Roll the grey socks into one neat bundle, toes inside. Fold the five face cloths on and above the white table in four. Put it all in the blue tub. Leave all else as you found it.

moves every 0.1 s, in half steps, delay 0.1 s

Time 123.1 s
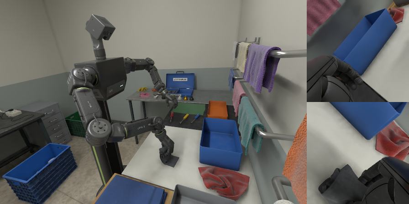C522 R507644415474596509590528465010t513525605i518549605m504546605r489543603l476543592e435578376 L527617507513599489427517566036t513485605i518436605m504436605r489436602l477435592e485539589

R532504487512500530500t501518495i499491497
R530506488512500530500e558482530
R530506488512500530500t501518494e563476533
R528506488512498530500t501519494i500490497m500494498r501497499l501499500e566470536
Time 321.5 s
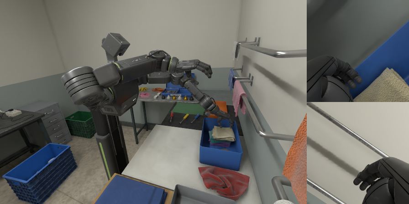C522 R548535393560580495575442469044t513511605i518568606m503567605r489568602l477570592e446522354 L605629445518598493409519537043t513488604i518433605m503433605r490432602l477431592e539559515

R516504521499500498500 L454420531489502482500e494464578
R521506523499498496500 L452412536485502481500e489462584
R526508526e531494516 L450410538483504482500e482468588
R529510530499498496500e537494521 L453408540483504484500
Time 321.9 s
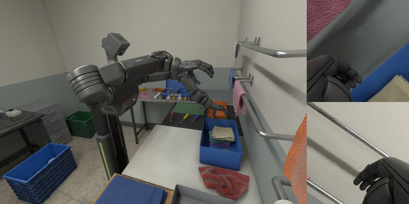C522 R551536396561579495574441469044t513511605i518568606m503567605r489568602l477570592e449521356 L598616450528595486412531536043t513489604i518433605m503432605r490432602l477431592e539553528

R532510533 L458408538483504484500
R537512536499500496500 L466406534483504484500
R539512537501500496500 L475406530483504484500
R543514538501500496500 L486402525484504486500
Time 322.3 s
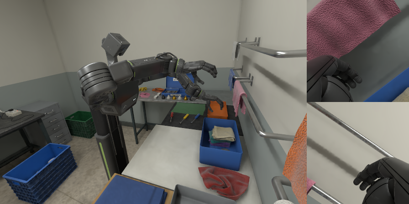C522 R557537401562578494574439470044t513511605i518568606m503567605r489568602l477570592e455520359 L592601456536590477416542535043t513489604i518433605m503432605r490432602l477431592e535549542

R548514539 L496398522486504487500e477472546
R553514542499498496500 L503394518486504487500e479468537
R559514542 L506392515488506487500e481466528
R563516543501498498500 L508390512488506487500
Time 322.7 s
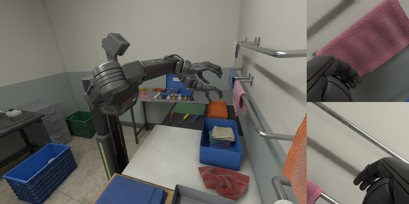C522 R565540408563577495573438470044t513511605i518568606m503567605r489568602l477570592e463521364 L592585459542585469420551533043t513489604i518433605m503432605r490432602l477431592e531545550

R567518542501498498500e561510550 L509392512489504489500
R569520540e559514550 L511398510487504489500
R570524535501500496500e557518551 L515408508489504489500
R568528529 L525418500489504490500
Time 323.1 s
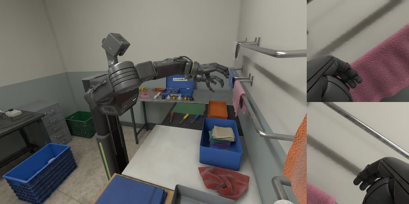C522 R577543415564577496573438470044t513511605i518568606m503567605r489568602l477570592e473522372 L594568460547580462425558531043t513489604i518433605m503432605r490432602l477431592e528540554

R568532523499500496500 L537426492492502492500
R566534515 L554438484494502493500
R561534511499500496500 L564448477497502495500
R551532505 L562460477
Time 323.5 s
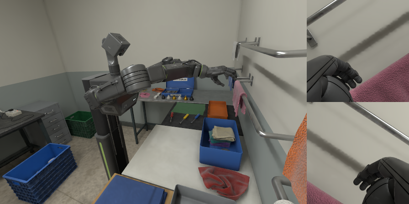C522 R588548418565576496572437470044t513511605i518568606m503567605r489568602l477570592e482526379 L601557459549576458428563530043t513489604i518433605m503432605r490432602l477431592e528537553

R538524502 L550472478497500497500e515484457
R521514501 L529482486
R508506500 L512490492
L501494498499500498500
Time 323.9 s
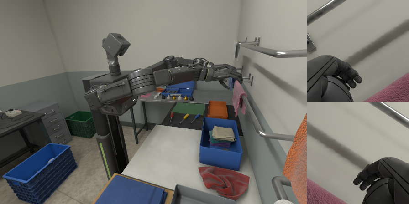C522 R595552419566575495571436471044t513511605i518568606m503567605r489568602l477570592e486531384 L609553456550575457429564529043t513489604i518433605m503432605r490432602l477431592e530534547

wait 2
L498498499
hold
R496498499
R493498498 L497498497
L497498495
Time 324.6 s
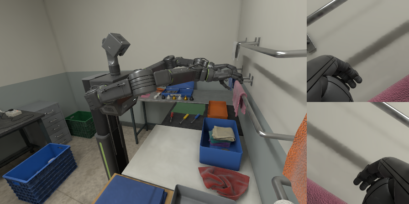C522 R595553419566575495571436471044t513511605i518568606m503567605r489568602l477570592e487531384 L610552456550575457429564529043t513489604i518433605m503432605r490432602l477431592e531534546

hold
hold
hold
hold
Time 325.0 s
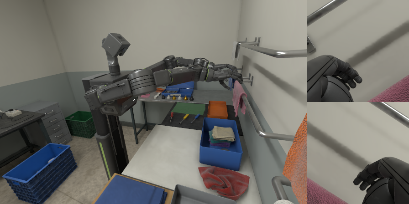C522 R595552419566575495571436471044t513511605i518568606m503567605r489568602l477570592e486531384 L610552456550575457429564529043t513489604i518433605m503432605r490432602l477431592e531534546

R499500496 L499502498
R503504495 L503506497
R507512494 L507512494
R511516493e508512508 L511516493
R512520492e509512510 L512520492
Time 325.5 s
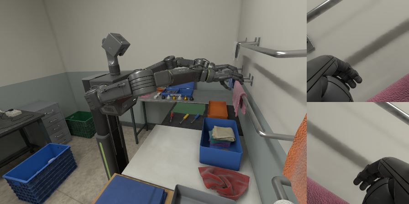C522 R596554418566575495571436471044t513511605i518568606m503567605r489568602l477570592e487532384 L611554455550575457429564529043t513489604i518433605m503432605r490432602l477431592e531535545

R512520492 L512520492
R512522492 L512520492
R512522492 L512520492
R514520490 L514520492
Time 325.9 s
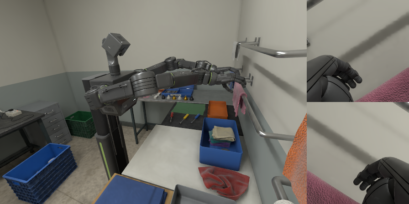C522 R599557417566575495571436471044t513511605i518568606m503567605r489568602l477570592e488534386 L614557454550575457429564529043t513489604i518433605m503432605r490432602l477431592e532537543

R514520492 L514522490
R514522490 L514520492
R512520492 L514520492
R511516493 L511516493
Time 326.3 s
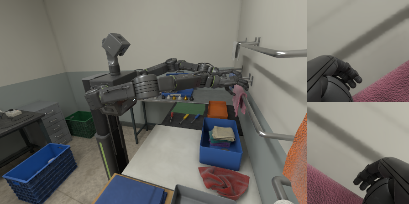C522 R602561416566575495571436470044t513511605i518568606m503567605r489568602l477570592e490537387 L616561453550575457429564529043t513489604i518433605m503432605r490432602l477431592e534539541

R507514494 L507512494
R503508495 L503508495
hold
hold
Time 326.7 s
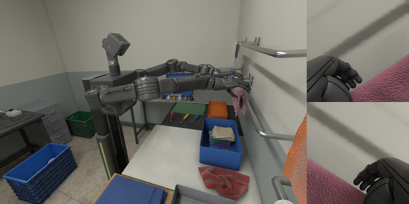C522 R603563415566575495571436471044t513511605i518568606m503567605r489568602l477570592e491539388 L618563452550575457429564529043t513489604i518433605m503432605r490432602l477431592e535541539

hold
Rt500504500i500497500m500498500r500497500l500498500 Lt500496500i500503500m500503500r500503500l500503500
Rt500506500i500495500m500495500r500495500l500496500 Lt500494500i500505500m500505500r500505500l500505500
Ri500495500r500495500l500496500 Li500505500m500505500r500505500l499505500
Rt500505500i500494500m500495500r500495500l500496500 Lt500495500i500505500m500505500r500505500l499505500
Rt500504500i500494500m500495500r500495500l500496500 Lt500496500i500506500m500505500r500506500l500505500
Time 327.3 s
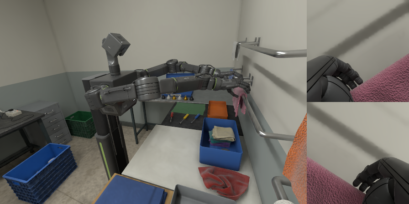C522 R603563415566575495571436471035t513515605i518564606m503563605r489564602l477567592e491539388 L618563452550575457429564529034t513484605i518437606m503437605r490436603l477435592e535541539

Rt500504500i500494500m500495500r500495500l500496500 Lt500496500i500506500m500505500r500506500l500505500
Rt500504500i500493500m500495500r500495500l500496500 Lt500496500i500506500m500505500r500506500l500505500
Rt500505500i500493500m500495500r500495500l500495500 Lt500496500i500507500m500505500r500506499l500505500
Rt500505500i500493499m500495500r500495500l500495500 Lt500496500i500507500m500506500r500507499l500505500
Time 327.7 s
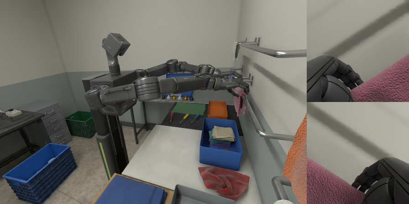C522 R603563415566575495571436471025t513520605i518557606m503558605r489558602l477562592e491539388 L618563452550575457429564529025t513480605i518442606m503441605r490442603l477441592e535541539

Rt500505500i500491499m500495500r500494500l500495500 Lt500495500i500508499m500506500l500505500
Rt500505500i500496499m500494500r500494500l500495500 Lt500495500i500505499m500507499r500506499l500505500
Rt500506499m500494499r500493499l500494500 Lt500494500m500508499r500501499l500505500
Rt500508499m500493499r501492499l500494500 Lt500493500m500503499l500506500
